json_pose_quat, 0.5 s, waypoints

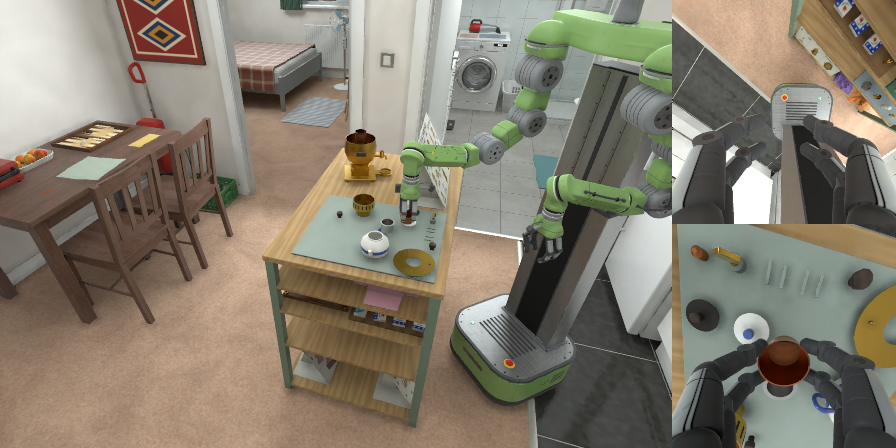R 531 -224 944, 0 0 -100, 44 90 0, 34, tips 19 -25 146, 18 25 145, -18 25 145, -18 -25 146. L 237 135 933, 0 0 -100, 0 -100 0, 40, tips 18 28 146, 18 -28 146, -18 -28 146, -18 28 146. Base. Camera 1244 814 1794, -31 -75 -58, -92 39 -2
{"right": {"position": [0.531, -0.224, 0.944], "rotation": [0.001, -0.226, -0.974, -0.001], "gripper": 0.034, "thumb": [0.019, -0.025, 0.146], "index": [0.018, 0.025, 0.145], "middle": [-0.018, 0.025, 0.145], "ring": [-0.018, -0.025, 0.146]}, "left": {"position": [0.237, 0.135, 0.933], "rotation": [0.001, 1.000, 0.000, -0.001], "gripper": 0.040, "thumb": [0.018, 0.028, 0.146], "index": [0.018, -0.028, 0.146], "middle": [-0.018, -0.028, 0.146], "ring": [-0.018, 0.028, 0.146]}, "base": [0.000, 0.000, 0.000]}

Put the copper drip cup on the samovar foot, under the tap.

{"right": {"position": [0.485, -0.333, 1.000], "rotation": [0.020, -0.222, -0.975, -0.003], "gripper": 0.019, "thumb": [0.019, -0.018, 0.143], "index": [0.018, 0.014, 0.143], "middle": [-0.018, 0.014, 0.143], "ring": [-0.018, -0.014, 0.143]}, "left": {"index": [0.018, -0.027, 0.146], "middle": [-0.018, -0.027, 0.146], "ring": [-0.018, 0.027, 0.146]}}
